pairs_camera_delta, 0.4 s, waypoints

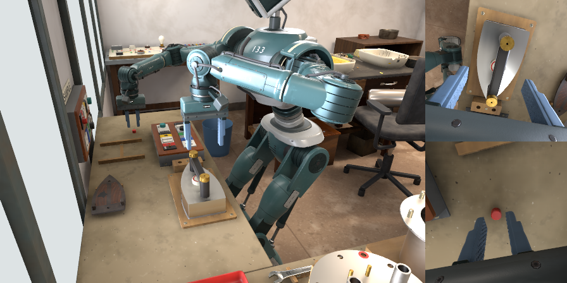R -332 -74 1313, -1 89 45, -96 11 -25, 28. L -20 2 813, 0 90 44, -96 12 -23, 75. Base. Camera 560, 0 -89 -45

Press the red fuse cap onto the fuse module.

R: position x=+0 y=+19 z=+9 rotation rx=+0.0 ry=+0.0 rz=+0.1 | L: position x=+0 y=+0 z=+0 | base forward=+0 left=+0 turn_left=+0.0
